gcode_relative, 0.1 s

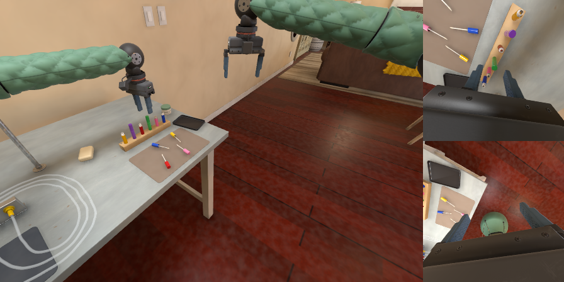R 815 -173 285, 0 0 -100, 0 -100 0, 110. L 845 228 136, -1 0 -100, 50 87 0, 46. Camera 150 -6 494, 78 -6 -62, -8 -100 0

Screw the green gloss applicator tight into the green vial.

T1 G91 G1 X0.0 Y0.1 Z0.0
T2 G91 G1 X-8.0 Y-2.3 Z16.2 A-0.1 B-0.1 C0.0 S56.3
